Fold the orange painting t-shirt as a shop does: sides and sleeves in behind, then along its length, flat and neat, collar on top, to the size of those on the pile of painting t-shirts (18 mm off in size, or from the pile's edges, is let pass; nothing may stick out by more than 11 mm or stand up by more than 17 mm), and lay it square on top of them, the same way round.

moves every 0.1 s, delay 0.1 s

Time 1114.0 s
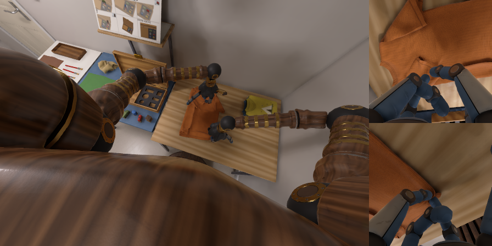C569 R555724310492600502468500405001t500492678i640500661m498512679r526500613e647600290 L543701376500600499532499405006t500511676i474500614m500485678r359500661e439624355 E518569

L514500510501495500500e518497503
L512501508500496500500
L506500505
hold
hold
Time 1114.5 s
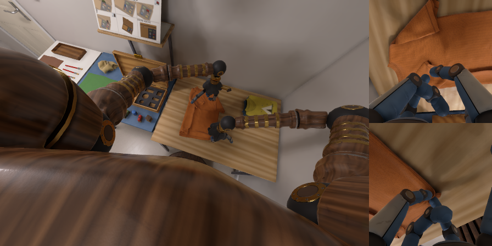C569 R555724310492600502468500405001t500492678i640500661m498512679r526500613e647600290 L549702381499600499538500408006t500511676i474500614m500485678r359500661e448623357 E518569

hold
hold
hold
Lt500510502m500495501
hold
Lt500510501m500495500
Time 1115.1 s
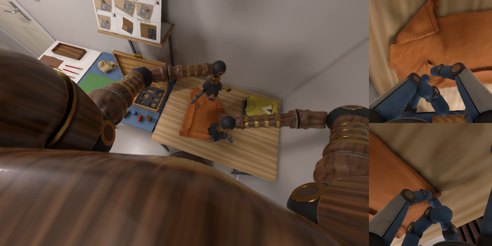C569 R555724310492600502468500405001t500492678i640500661m498512679r526500613e647600290 L549702381500600500538500408014t500516677i474500614m500483679r359500661e447623357 E518569

Lt500504499m500495500
Lt500500498m500495500
Lt500499499
hold
hold
hold
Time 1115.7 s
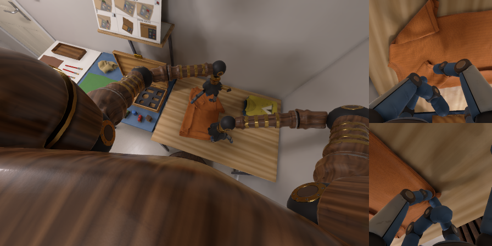C569 R555724310492600502468500405001t500492678i640500661m498512679r526500613e647600290 L549702381500600500538500408026t500521676i474500614m500476679r359500661e447623357 E518569

L504499498
L510500496501501500500
L513501495501502500500
L515501495500502500500
L516501495500502500500
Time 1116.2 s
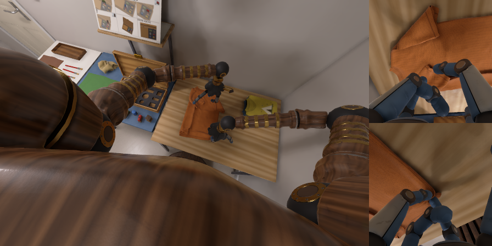C569 R555724310492600502468500405001t500492678i640500661m498512679r526500613e647600290 L553702379499600500537500407026t500521676i474500614m500476679r359500661e451623357 E518569

L518502494500502499500e519496501
L519504493500502499500
L518505493500502500500
L518505493500503500500
L518506493501503499500
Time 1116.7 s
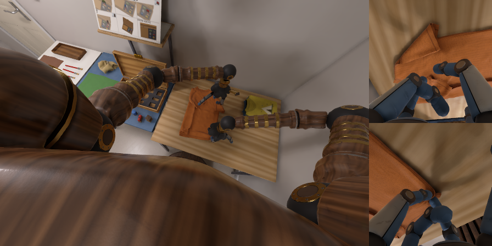C569 R555724310492600502468500405001t500492678i640500661m498512679r526500613e647600290 L564705376499600499533500406026t500521676i474500614m500476679r359500661e461622356 E518569

L518507493501502499500
L517508493500502499500
L515509494500503500500e520498496
L514510494e519498496
L512510494501502499500e516500496
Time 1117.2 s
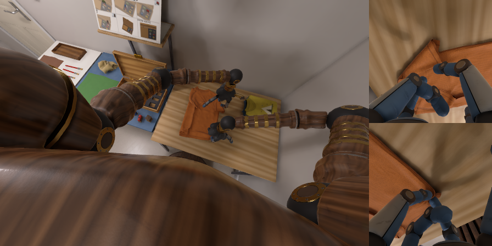C569 R555724310492600502468500405001t500492678i640500661m498512679r526500613e647600290 L574710373499600500528500404026t500521676i474500614m500476679r359500661e472622354 E518569

L510510494500502499500
L508509496500502499500
L506507497
L503504497
hold
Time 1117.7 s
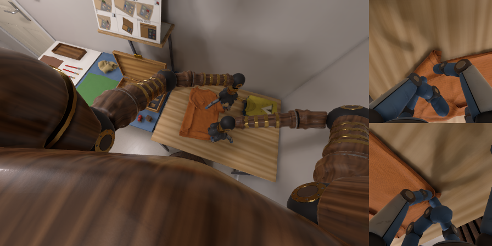C569 R555724310492600502468500405001t500492678i640500661m498512679r526500613e647600290 L579715371500600500525500403026t500521676i474500614m500476679r359500661e478623352 E518569

hold
hold
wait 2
L498499500
hold
hold
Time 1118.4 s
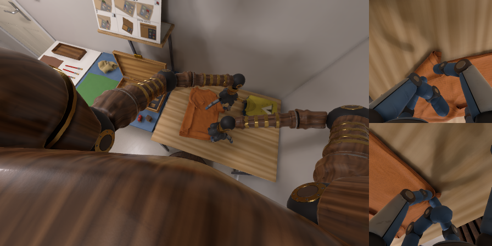C569 R555724310492600502468500405001t500492678i640500661m498512679r526500613e647600290 L579715371500600500525500403026t500521676i474500614m500476679r359500661e478623352 E518569

hold
Lm500495500
hold
Lm500495500
Lm500495499
Lm500495499
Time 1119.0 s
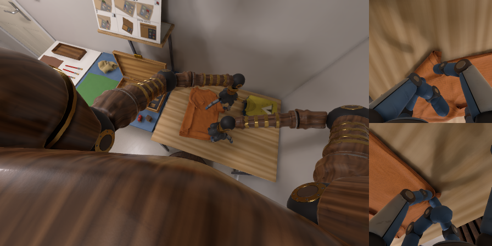C569 R555724310492600502468500405001t500492678i640500661m498512679r526500613e647600290 L579715371500600500525500403031t500521676i474500614m500471679r359500661e478623352 E518569

Lm500494499
Lm500493501
Lm500493501
hold
hold
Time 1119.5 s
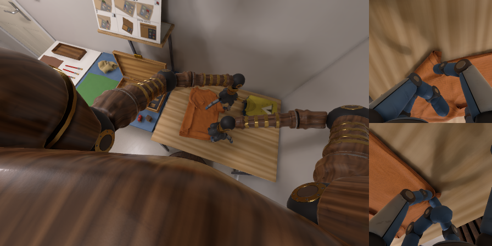C569 R555724310492600502468500405001t500492678i640500661m498512679r526500613e647600290 L579715371500600500525500403040t500521676i474500614m500462679r359500661e478623352 E518569

hold
L497498500500507500500
L496498500501515500500
L495498500501517499500
L495498500500517499500e497494505
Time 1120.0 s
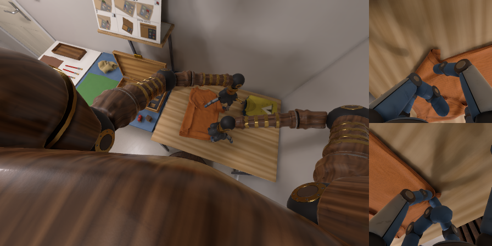C569 R555724310492600502468500405001t500492678i640500661m498512679r526500613e647600290 L578715371500600501511501401041t500521676i474500614m500460679r359500661e478622352 E518569

L495498500500517500500
L495497501501517500500
L494498500501517499500
L494498500500516499500
L495499500500516500500
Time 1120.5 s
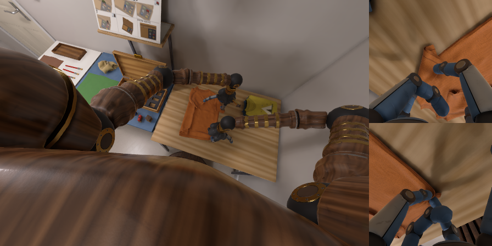C569 R555724310492600502468500405001t500492678i640500661m498512679r526500613e647600290 L576714372502600502479502402041t500521676i474500614m500460679r359500661e474620355 E518569

L495499501500517500500e499493504
L495499501500517499500e498493505
L495498501501516499500
L494499500501516500500
L494499500500517500500
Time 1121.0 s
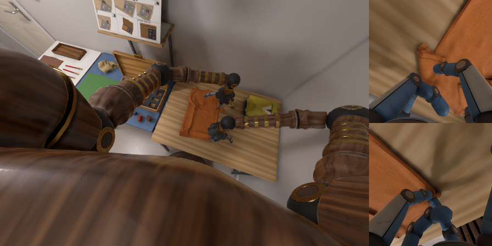C569 R555725310492600502468500405001t500492678i640500661m498512679r526500613e647600290 L574714372503600502449503414041t500521676i474500614m500460679r359500661e471618357 E518569

L494501500500517499500
L494502501501516499500
L495502501501516500500e499495503
L495502500500517500500e500494504
L495503500500517500500
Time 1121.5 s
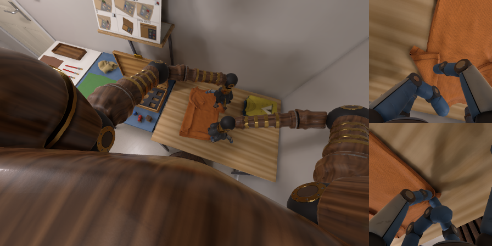C569 R555724310492600502468500405001t500492678i640500661m498512679r526500613e647600290 L571716373504600502424504435041t500521676i474500614m500460679r359500661e469616359 E518569

L495504501500517499500
L495504500501516499500
L495504500501516499500
L497504500500517500500
L498504500500517500500e504496501
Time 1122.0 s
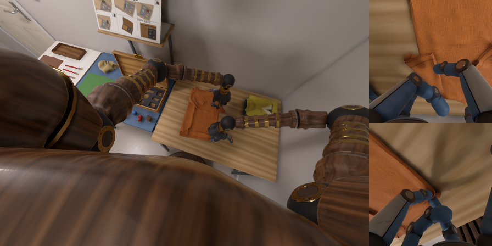C569 R555724310492600502468500405001t500492678i640500661m498512679r526500613e647600290 L569718374506600501407505463041t500521676i474500614m500460679r359500661e467615360 E518569

L498504499501516499500e503495502
L498503500501516499500
L498503500500517500500
L499503499500517500500
L499503499501516499500
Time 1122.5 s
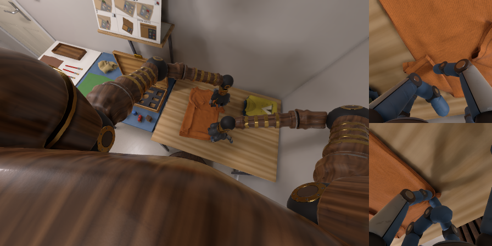C569 R555725310492600502468500405001t500492678i640500661m498512679r526500613e647600290 L569721374506600499400506495041t500521676i474500614m500460679r359500661e468613360 E518569

L499504500501515499500
L498504500500509499500
L498503499500503500500
L499503499
L499504499
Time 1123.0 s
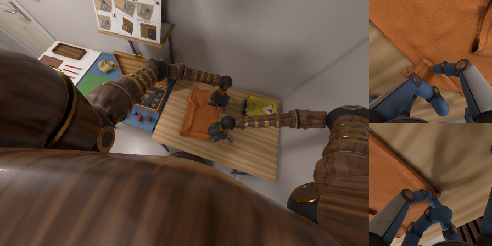C569 R555725310492600502468500405001t500492678i640500661m498512679r526500613e647600290 L569723374506600499401507513041t500521676i474500614m500460679r359500661e468614360 E518569

L499504499
L499503499
L499503499
L499503499
L499503499
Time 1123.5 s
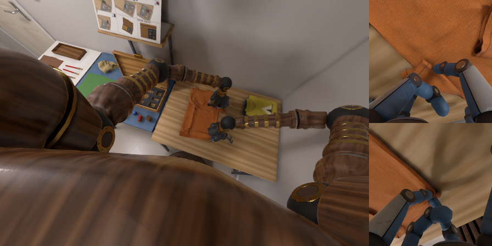C569 R555725310492600502468500405001t500492678i640500661m498512679r526500613e647600290 L569726374506600499401506513041t500521676i474500614m500460679r359500661e469615359 E518569

L499502499
L499501499e503499500
Le504497501
hold
hold
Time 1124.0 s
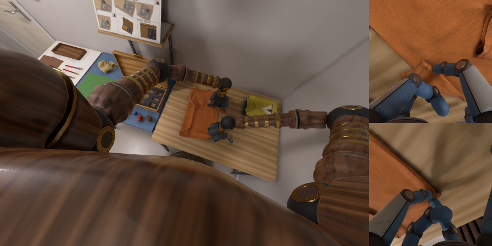C569 R555724310492600502468500405001t500492678i640500661m498512679r526500613e647600290 L569727373506600499401506513041t500521676i474500614m500460679r359500661e470615359 E518569

L499500500
L499501500
hold
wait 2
Lm500505501
hold
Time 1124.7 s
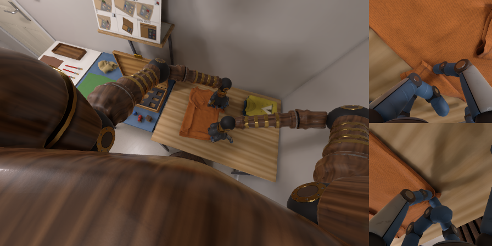C569 R555724310492600502468500405001t500492678i640500661m498512679r526500613e647600290 L569727374506600499401506513041t500521676i474500614m500461679r359500661e470615359 E518569

Lm500505501
L499499499m500505500
Lm500505500
Lm500505500
Lm500505500
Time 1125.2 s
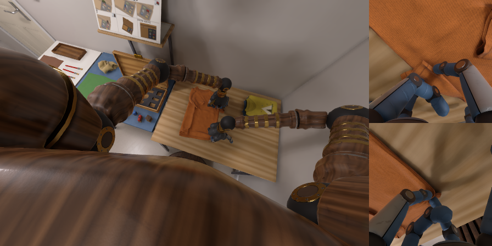C569 R555724310492600502468500405001t500492678i640500661m498512679r526500613e647600290 L569727374506600499401506513034t500521676i474500614m500468680r359500661e470615359 E518569

Lm500505500
Lm500505500
Lm500505500
Lm500505500
Lm500506499
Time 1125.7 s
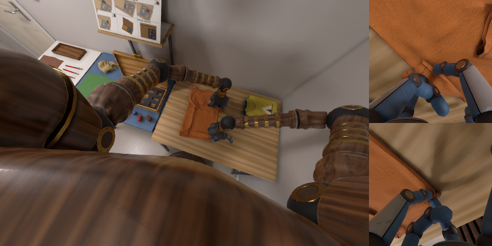C569 R555724310492600502468500405001t500492678i640500661m498512679r526500613e647600290 L569727374506600499401507513027t500521676i474500614m500475680r359500661e470615359 E518569

Lm500507498
hold
hold
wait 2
Lt500495501m500505500
Lt500495503
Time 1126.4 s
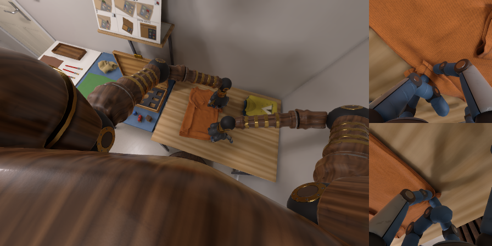C569 R555724310492600502468500405001t500492678i640500661m498512679r526500613e647600290 L569727374506600499401506513020t500521676i474500614m500482679r359500661e470615359 E518569

Lt500495503m500505500
Lt500493501m500507498
Lt500489497m500508497
Lm500508497
hold
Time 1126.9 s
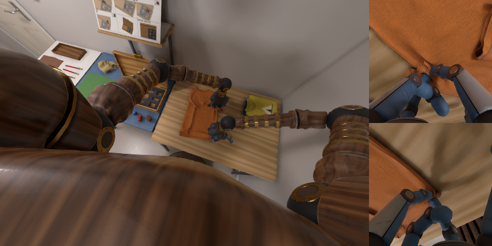C569 R555724310492600502468500405001t500492678i640500661m498512679r526500613e647600290 L569727374506600499401506513005t500513680i474500614m500488679r359500661e470615359 E518569

Lt500494497
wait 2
L499497499
L500494499
L501492500
L502491499
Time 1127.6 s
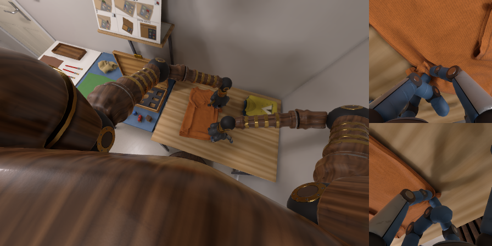C569 R555724310492600502468500405001t500492678i640500661m498512679r526500613e647600290 L570726374506600499401507513003t500511679i474500614m500488679r359500661e470614359 E518569

L502490499
L503490499
L504490500
L504491500
L504492500
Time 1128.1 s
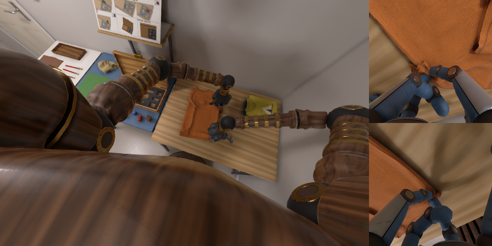C569 R555724310492600502468500405001t500492678i640500661m498512679r526500613e647600290 L572721374506600499401506513003t500511679i474500614m500488679r359500661e471612360 E518569

L505492500
L505493500
L503495500
L501497499
hold
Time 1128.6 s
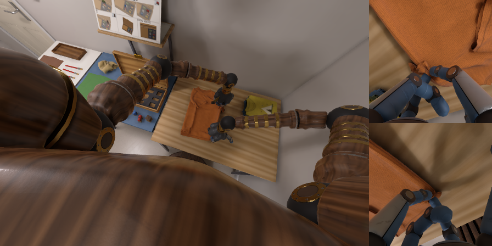C569 R555724310492600502468500405001t500492678i640500661m498512679r526500613e647600290 L574718374506600499401506513003t500511679i474500614m500488679r359500661e473611361 E518569

hold
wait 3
L499501500
R500500499 L499503500500500501500
R501500498 L500505499500500502500
R501500498 L500506499501500503500
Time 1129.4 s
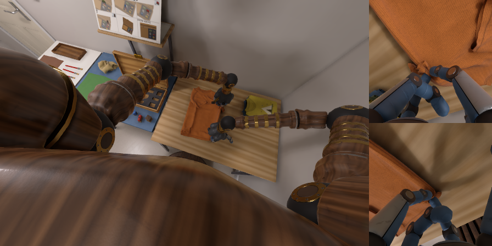C569 R555725310492600502468500405001t500492678i640500661m498512679r526500613e647600289 L575719374506600499401506513003t500511679i474500614m500488679r359500661e474611360 E518569

R501500498 L499507499501500503500
R502501498 L500507498501500503500
R502501498 L499508499501500503500
R501500498 L499508499501500503500
R501500498 L499508499501500503500e515500495
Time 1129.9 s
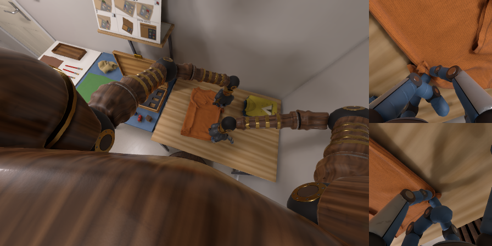C569 R557725309492600502468500405001t500492678i640500661m498512679r526500613e648600289 L575723374500600500401500513003t500511679i474500614m500488679r359500661e480612358 E518569

R501500499 L500506499500500503500
R501500499 L500505499500500502500
L499504499501500502500
L499502499
R499499499
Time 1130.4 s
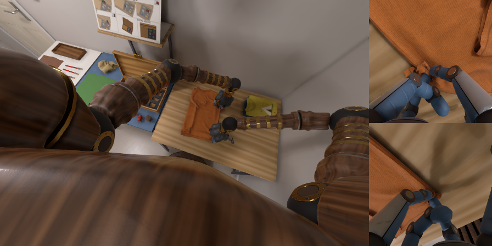C569 R558725309492600502468500405001t500492678i640500661m498512679r526500613e648600288 L575727374495600501401495513003t500511679i474500614m500488679r359500661e485612356 E518569

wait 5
R498500500
hold
hold
hold
Lt500510502m499502499
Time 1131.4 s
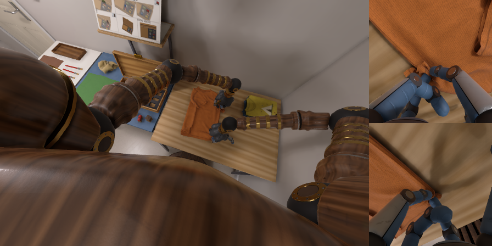C569 R557725309492600502468500405001t500492678i640500661m498512679r526500613e648600288 L575727374494600501401494513003t500511679i474500614m501488679r359500661e486612356 E518569

hold
Lt500510502
Lt500510501
Lt500510501
Lt500510501
